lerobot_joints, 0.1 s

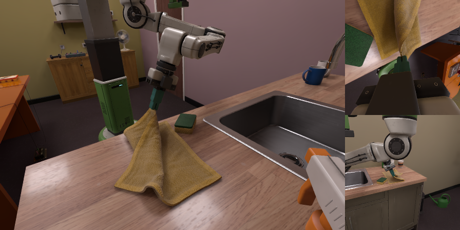R joints -39 72 95 115 -86 -73 -53, 650 -215 1000, -14 -38 -91, -32 -85 41, 2. Torso joints 503. Camera 1087 -566 1251, -62 63 -46, 73 68 -5
{"j1.pos": -39.5, "j2.pos": 72.2, "j3.pos": 95.4, "j4.pos": 114.6, "j5.pos": -85.5, "j6.pos": -72.9, "j7.pos": -53.3, "grip.pos": 2, "t1.pos": 502.7}

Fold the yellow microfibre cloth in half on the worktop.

{"j1.pos": -40.0, "j2.pos": 72.1, "j3.pos": 95.4, "j4.pos": 114.0, "j5.pos": -86.0, "j6.pos": -73.0, "j7.pos": -51.9, "grip.pos": 0, "t1.pos": 502.7}
